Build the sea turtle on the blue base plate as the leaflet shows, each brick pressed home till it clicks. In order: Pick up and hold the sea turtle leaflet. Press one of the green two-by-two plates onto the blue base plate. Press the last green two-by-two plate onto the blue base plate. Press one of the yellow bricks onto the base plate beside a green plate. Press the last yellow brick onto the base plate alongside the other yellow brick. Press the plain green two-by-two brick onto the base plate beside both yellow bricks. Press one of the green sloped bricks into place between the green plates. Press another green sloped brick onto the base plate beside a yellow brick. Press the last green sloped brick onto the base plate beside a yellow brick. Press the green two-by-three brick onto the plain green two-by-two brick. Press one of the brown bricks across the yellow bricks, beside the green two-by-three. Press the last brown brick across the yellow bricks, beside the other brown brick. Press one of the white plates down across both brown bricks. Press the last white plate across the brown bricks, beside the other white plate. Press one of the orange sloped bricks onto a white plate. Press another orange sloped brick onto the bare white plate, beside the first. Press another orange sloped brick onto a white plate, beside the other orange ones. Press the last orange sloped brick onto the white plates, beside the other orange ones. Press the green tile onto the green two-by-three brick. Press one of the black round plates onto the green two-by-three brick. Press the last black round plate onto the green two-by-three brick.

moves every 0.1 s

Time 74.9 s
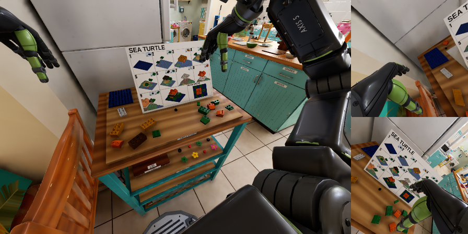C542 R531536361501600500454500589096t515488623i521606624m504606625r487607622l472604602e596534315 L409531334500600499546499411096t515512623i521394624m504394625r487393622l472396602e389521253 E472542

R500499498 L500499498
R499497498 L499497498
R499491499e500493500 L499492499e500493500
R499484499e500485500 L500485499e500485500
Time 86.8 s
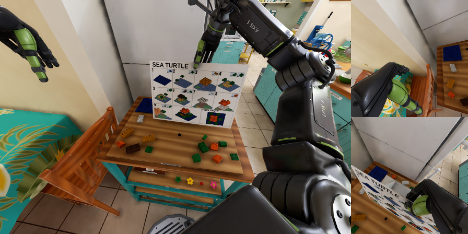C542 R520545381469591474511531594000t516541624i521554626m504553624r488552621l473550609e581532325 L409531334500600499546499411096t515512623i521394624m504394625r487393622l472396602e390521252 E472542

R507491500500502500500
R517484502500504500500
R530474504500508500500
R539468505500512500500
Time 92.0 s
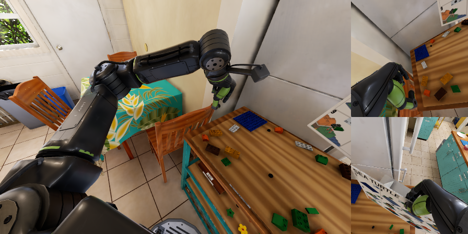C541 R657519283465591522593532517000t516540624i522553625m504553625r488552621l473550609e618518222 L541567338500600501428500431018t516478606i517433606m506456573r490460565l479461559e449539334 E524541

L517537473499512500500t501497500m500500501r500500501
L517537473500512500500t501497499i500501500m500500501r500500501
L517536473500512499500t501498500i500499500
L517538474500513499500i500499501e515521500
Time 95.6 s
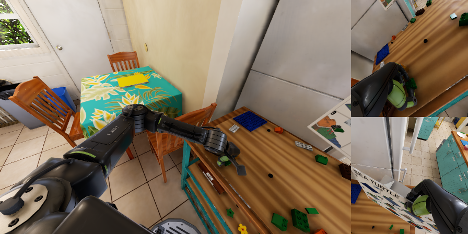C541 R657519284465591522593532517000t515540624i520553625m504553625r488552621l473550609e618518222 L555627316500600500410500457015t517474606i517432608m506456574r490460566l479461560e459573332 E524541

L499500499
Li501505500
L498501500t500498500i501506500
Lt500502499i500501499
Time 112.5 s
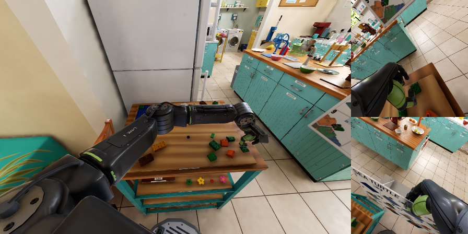C541 R657518283465591522593532517000t516540624i522553625m504553625r488552621l473550609e618518223 L583617332499600498402498481015t517475607i517432607m506456574r490460566l478461560e483568326 E524541

L496516502502500498500
L497518501
L498515500
L499510500
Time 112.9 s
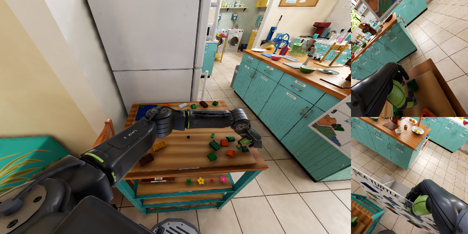C541 R657518283465591522593532517000t516540624i522553625m504553625r488552621l473550609e618518222 L583625333500600500402500481015t517475607i517432607m506456574r490460566l478461560e482572325 E524541

L499505500
L499501499
L498500499
hold
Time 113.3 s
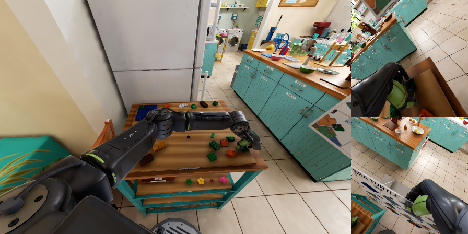C541 R657518283465591522593532517000t516540624i522553625m504553625r488552621l473550609e618518223 L583627333500600500402500481015t517475607i517432607m506456574r490460566l478461560e482573325 E524541

hold
hold
hold
hold
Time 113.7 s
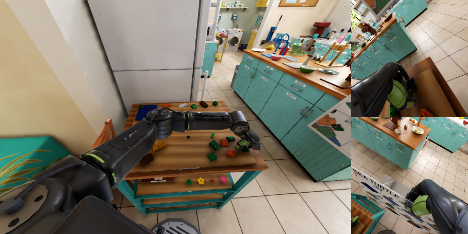C541 R657518283465591522593532517000t516540624i522553625m504553625r488552621l473550609e618518222 L583627333500600500402500481015t517475607i517432607m506456574r490460566l478461560e482573325 E524541

L498498500
hold
hold
hold
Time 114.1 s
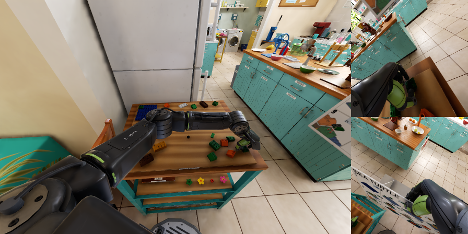C541 R657518283465591522593532517000t516540624i522553625m504553625r488552621l473550609e618518223 L583627333500600500402500481015t517475607i517432607m506456574r490460566l478461560e482573325 E524541

L499499499t500495500i500505500
L499500499
Li500505500
L498500499i500505500
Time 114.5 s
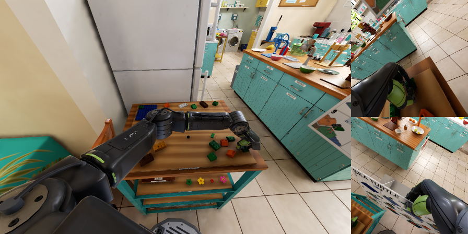C541 R657518283465591522593532517000t516540624i522553625m504553625r488552621l473550609e618518223 L583627333500600500402500481009t517470607i518436608m506456574r490460566l478461560e482573325 E524541

L498500499t500503500i500501500
L498501499t500500499i500502499m500500499r500500499l501500499
Lt501498498i501504498m500500497r500500497l501500497
hold
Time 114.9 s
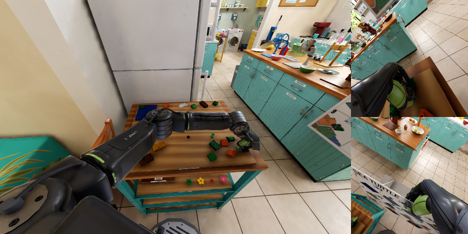C541 R657518283465591522593532517000t516540624i522553625m504553625r488552621l473550609e618518223 L583627333500600500402500481009t517471606i518437607m506456573r490460565l479461559e482573325 E524541

Rt503520492i498486494m500497499 Lt501496499i501505499m500500497r500500497l501500497
Lm500500497r500500497
Lm500500497r500500497l500500498
Lm500500497r500500497l500500498
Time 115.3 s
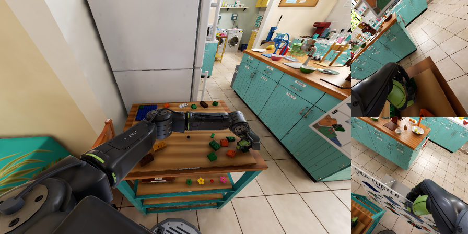C541 R657518283465591522593532517000t516540624i521554626m504553625r488552621l473550609e618518223 L583627333501600500402501481009t518470607i518437608m506456569r490460561l479461555e482573325 E524541

L498499500
L495490501t500496498m500500497r500499497l500499498
L491480505500499500500t500496498i501506498m500500497l500499498
L480475514500494499500t500497499i500504499e483485511
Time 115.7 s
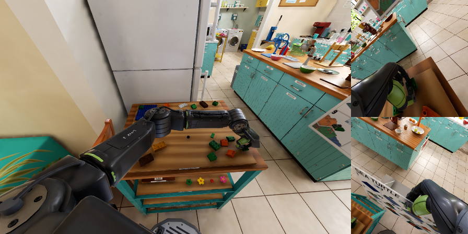C541 R657519283465591522593532517000t516540624i521554626m504553625r488552621l473550609e618518223 L582625334500600500402500481008t518470606i518438608m506456566r491459558l479460553e480571326 E524541

L469476522500488499500t500498499i500503499m500499500r499498500l500499500
L462478527500486500500m500500502r499499501l500500501
L460479528500486500500i501504498r500500502
L460480528500487500500r500500501
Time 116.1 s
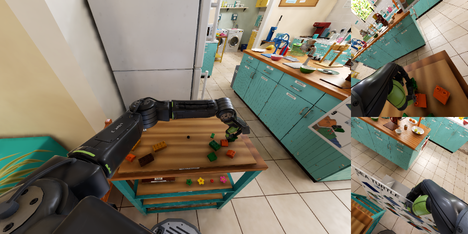C541 R657519283465591522593532517000t516540624i521554626m504553625r488552621l473550609e618518222 L567614345501600500407501462007t518470607i518438608m506456566r490458558l478459553e467566332 E524541

L461480528500487500500i501503498m500500501r500500501
L461481528500487500500m500500501l500500501e472486506
L460482529500487501500m500500501r500500501e471487504
L459484529500486500500m500500501e470491502
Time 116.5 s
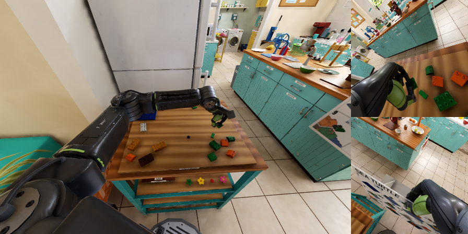C541 R657519283465591522593532517000t516540624i521554626m504553625r488552621l473550609e618518222 L550607358501600500417501445007t518470607i518438608m506456567r490458560l478460554e452561335 E524541

Rt502519492m501496498r500499500 L458487528500486500500
L457493528500487500500
L456498529499487500500
L456503528499486500500
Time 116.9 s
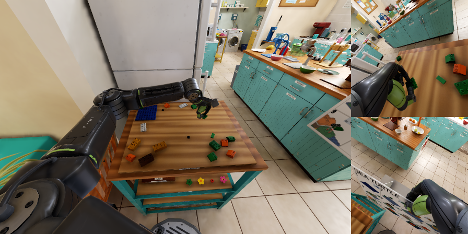C541 R657519283465591522593532517000t516540624i521553625m505553625r488552621l473550609e618518222 L532604371501600500430501429007t518470607i518438608m506456568r490458560l478460554e439560334 E524541

L456506527500486501500
L456507527501487501500e475499495
L456507527501487500500
L456507527500487500500
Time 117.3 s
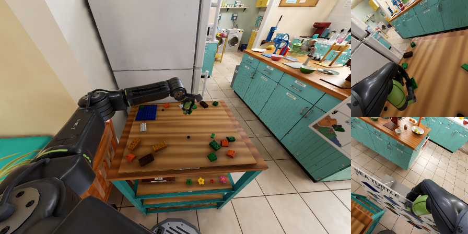C541 R658519283465591522593532517000t516540624i521553626m505553625r488552621l473550609e618518222 L514607383501600501446501416007t518470607i518438608m506456568r490458560l478460554e428561332 E524541

L457507528500487500500
L456507528500486500500
L456507527500486500500
L456507527500487500500e489501496
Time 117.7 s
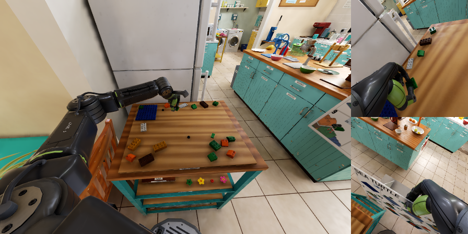C541 R658519283465591522593532517000t516540624i521553625m505553625r488552621l473550609e619518222 L495610395501600500464501407007t518470607i518438608m506456568r490458560l478460554e421562330 E524541

L457507527500487500500e490498496
L456507527501487500500
L457507527501487500500
L456507527500486500500
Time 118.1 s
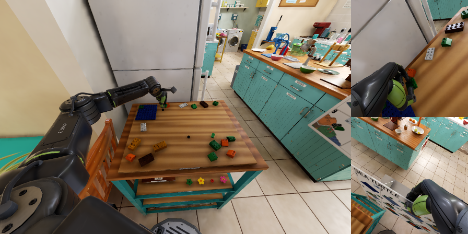C541 R658518283465591522593532517000t516540624i521553625m505553625r488552621l473550609e618518223 L477613408501600501483501401007t518470607i518438608m506456568r490458560l478460554e417562328 E524541

L458508526500486500500
L465507522501488500500
Ri499486494m500497498r500498499 L474507517501492500500
L484508509500496500500
